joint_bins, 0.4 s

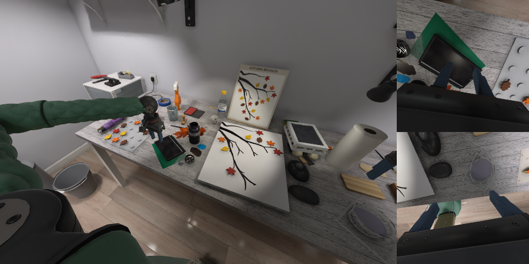R joints 125 83 -117 133 98 -93 49, 523 -423 1041, 0 0 -100, 0 -100 0, 110. L joints 75 80 -86 125 82 -82 -142, 578 445 865, 0 0 -100, 12 99 0, 45. Torso joints 630. Base. Head 21 41. Camera 137 30 1398, 71 27 -66, 35 -93 0

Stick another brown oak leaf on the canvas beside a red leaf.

128 128 128 128 128 128 128 255 119 155 132 113 133 138 93 105 128 128 128 128 128 128
